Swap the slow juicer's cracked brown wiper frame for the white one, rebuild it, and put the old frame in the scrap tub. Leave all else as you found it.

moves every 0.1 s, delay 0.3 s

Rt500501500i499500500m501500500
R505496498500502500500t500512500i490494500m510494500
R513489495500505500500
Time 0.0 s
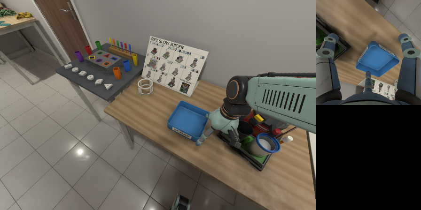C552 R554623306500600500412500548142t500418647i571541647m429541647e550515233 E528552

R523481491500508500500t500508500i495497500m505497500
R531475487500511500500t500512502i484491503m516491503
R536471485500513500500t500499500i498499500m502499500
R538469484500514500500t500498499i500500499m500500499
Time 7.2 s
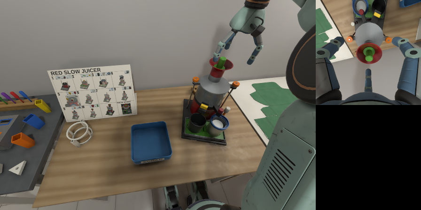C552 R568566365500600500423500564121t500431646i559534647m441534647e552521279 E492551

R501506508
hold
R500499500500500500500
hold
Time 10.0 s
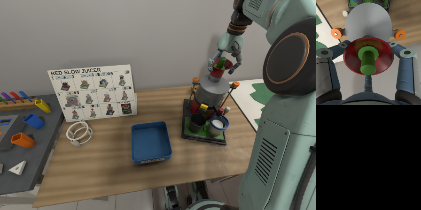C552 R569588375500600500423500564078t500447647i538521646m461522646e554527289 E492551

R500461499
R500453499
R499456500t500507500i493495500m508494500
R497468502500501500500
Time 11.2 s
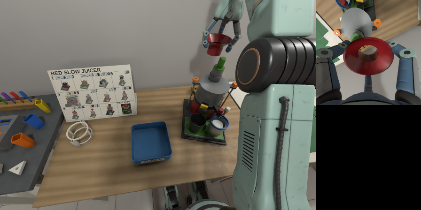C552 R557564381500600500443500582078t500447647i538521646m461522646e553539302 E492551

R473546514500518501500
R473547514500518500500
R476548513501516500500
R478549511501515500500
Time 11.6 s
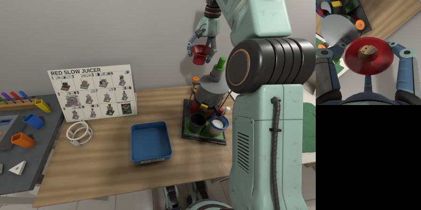C552 R546581387500600500466500594078t500447647i538521646m461521646e547539302 E492551

R481551510500513500500
R483551509500510501500
R484553508501509501500i493494499m507493499
R486553507501509500500
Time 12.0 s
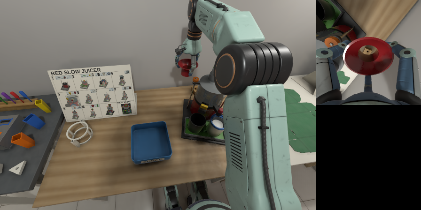C552 R535602392501600500489500599078t500447647i538521646m461521646e543542305 E492551

R487553507500509500500
R487553507500508500500
R487553507501508500500
R488550506501508501500
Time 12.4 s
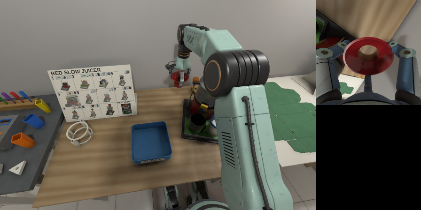C552 R529625395500600500503500600078t500447646i538521646m461521646e540548310 E492551

R492541504500506501500
R496530502
R498520501
R499514500501500500500i494494500
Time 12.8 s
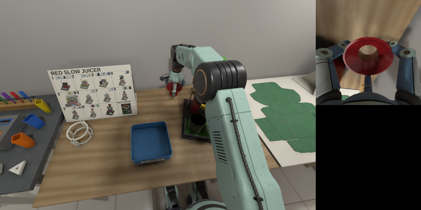C552 R524648398500600499515501599078t500447646i538521646m461521646e537558315 E492551

R500506500
hold
hold
Rt500503500i497497500m503497500
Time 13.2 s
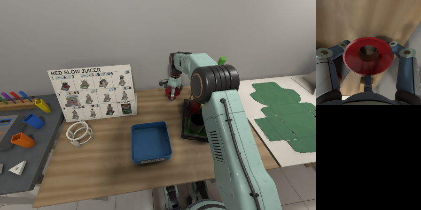C552 R523656398500600500517500599078t500447646i539520646m461521646e536563318 E492551

R500501500t500500501i499500500m500500501
Rt500498500i502501500m498501500
Rt500497500i503502500m497502500
R500501500t500491500i513508500m488507500
Rt500480499i523514499m479513499
Rt500485500i517511500m483511500
Rt500496500i509506500m491506500
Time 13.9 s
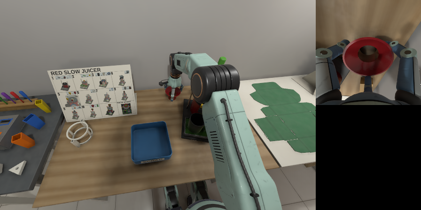C552 R523656398500600500517500599084t500444647i541522646m458522646e536563318 E492551

Rt500504500i501501500m499502500
Ri499500500m501500500
hold
hold
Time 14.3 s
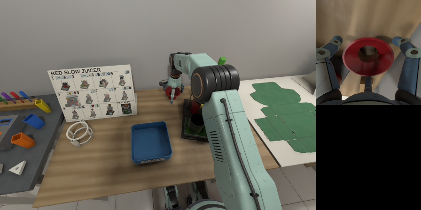C552 R523656398500600500517500599124t500429647i560534646m440534646e536563318 E492551

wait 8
R500488500
R500474500
R501460499500504500500
R503452497500509500500t500505500i494497500m506497500
R505447493500518500500t500511500i489494500m511494500
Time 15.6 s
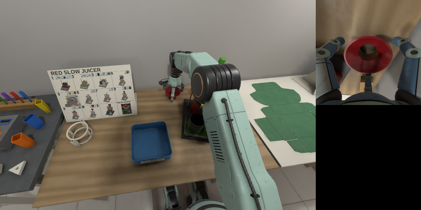C552 R523652398500600500517500599120t500432646i559534646m441534646e536562317 E492551

R507448490499526500500i489494500m511494500
R508447489499529500500t500508500i489494500m511494500
R509449489500529500500t500505500i489494500m511494500
R509448489500530500500t500504500i489494500m511494500
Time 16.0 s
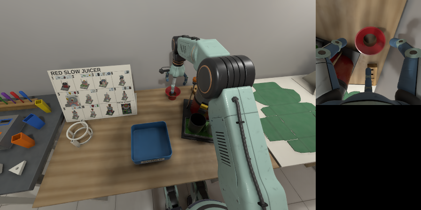C552 R524631396500600501536500593105t500439647i552530646m448530646e537553312 E492551

R508448489499530500500t500506500i489494500m510494500
R508452490499528500500t500508500i490494500m510494500
R508457490499528500500t500509500i490494500m510494500
R508468489500529500500t500512500i490494500m510494500
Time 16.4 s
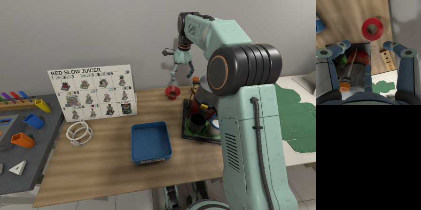C552 R528608392500600501573500568081t500446647i540523646m460523646e539543306 E492551

R508477489500531500500t500512500i496498500m504498500
R509482489499533500500t500512500i496498500m504498500
R509483489499533500500t500508500i499500500m501500500
R509483489500533500500t500502500i494496499m506496499
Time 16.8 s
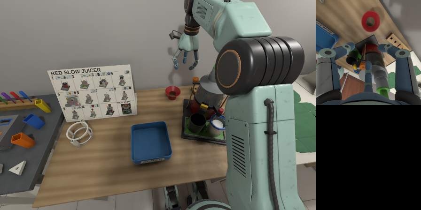C552 R531592387500600501595500531056t500458647i528516646m471516647e541538301 E492551

R509482488500533500500t500504500i498499500m502499500
R509482488500533500500t500503499i497498499m503498499
R509483488499533500500t500507498i494497498m506496498
R509483488499533500500t500501500i499499500m501499500
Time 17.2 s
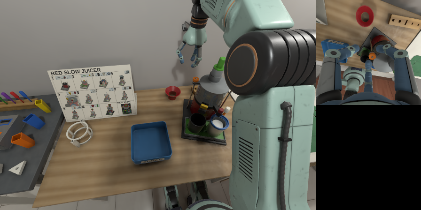C552 R535584382500600500598500481044t500467647i525514646m475515646e543534297 E492551

R509483488500534500500t500503500i496498499m504497499
R509487488500533500500t500499501i504502501m496502501
R509493488500532500500i504502501
R508499491500529500500m496503501
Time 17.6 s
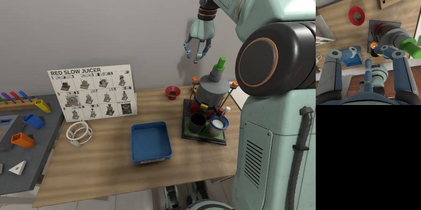C552 R539576376500600500576500435036t500472646i521512645m478512645e544529292 E492551

R505504493499522500500
R504512495499516500500
R503521497500510500500
R502534498
